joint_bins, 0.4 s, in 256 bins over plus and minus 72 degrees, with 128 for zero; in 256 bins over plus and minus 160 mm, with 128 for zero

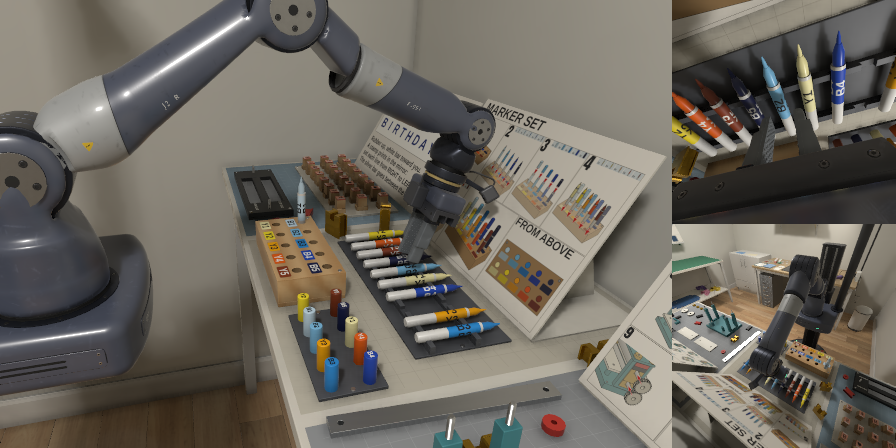R joints -4 66 48 1 86 4, 596 40 55, -35 -1 -94, -1 -100 1, 26. Torso joints 501. Base. Camera 247 -653 441, 27 87 -41, 96 -29 2

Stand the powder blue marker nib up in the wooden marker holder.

128 143 107 129 149 128 60 128 128 128 128
